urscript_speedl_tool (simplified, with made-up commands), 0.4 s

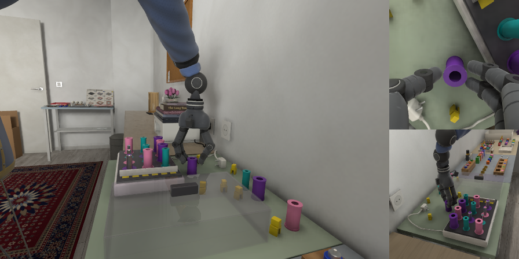R 2 238 711, -1 100 0, -96 0 29, 39, tips 0 -31 176, 15 30 178, -15 30 178. Base. Camera 301, 1 18 98, 100 -4 0

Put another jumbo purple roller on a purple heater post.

speedl(in_tool([0.000, -0.002, 0.001, 0.00, 0.00, 0.00]), a=5)
rq_move(198)
set_thumb([0.000, 0.008, 0.003])
set_index([0.000, -0.012, 0.000])
set_middle([0.000, -0.012, 0.000])
set_base([0.000, 0.000, 0.000])
